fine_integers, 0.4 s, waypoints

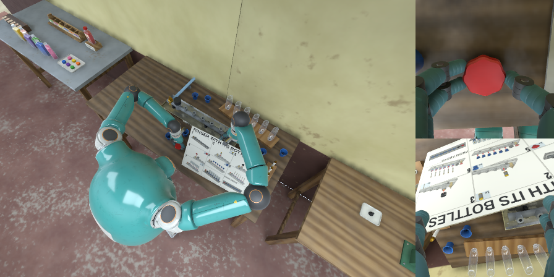R 467 -171 313, 0 0 -100, 0 100 0, 126, tips 0 -75 146, 12 74 147, -12 74 147. L 347 150 30, 1 0 -100, 7 -100 0, 41, tips 0 30 145, 12 -28 146, -12 -28 147. Base. Camera 38 -390 1219, 36 33 -88, 71 -70 3
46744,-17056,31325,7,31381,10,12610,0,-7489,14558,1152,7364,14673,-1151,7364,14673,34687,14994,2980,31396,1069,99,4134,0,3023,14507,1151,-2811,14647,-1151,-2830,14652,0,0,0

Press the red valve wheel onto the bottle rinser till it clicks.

46741,-17058,31330,7,31380,10,12610,0,-7487,14559,1152,7360,14675,-1152,7360,14675,34681,14994,5014,31397,1071,104,2440,0,-302,13179,1151,-304,13841,-1152,-334,13848,8,-10,-1
